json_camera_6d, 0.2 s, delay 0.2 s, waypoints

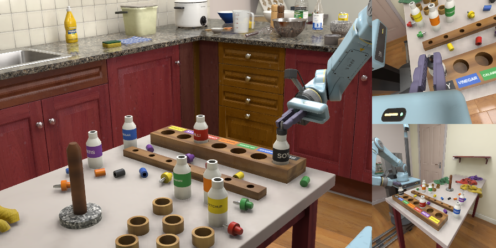R 237 -3 1186, -73 51 -46, -62 -21 75, 12. Camera 506, -3 -95 -31
{"arm": {"position": [0.237, -0.003, 1.186], "rotation": [-0.290, -0.832, -0.473, -0.624, -0.210, 0.753], "gripper": 0.012}}

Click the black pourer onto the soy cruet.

{"arm": {"position": [0.237, 0.009, 1.190], "rotation": [-0.289, -0.833, -0.472, -0.625, -0.209, 0.752], "gripper": 0.012}}
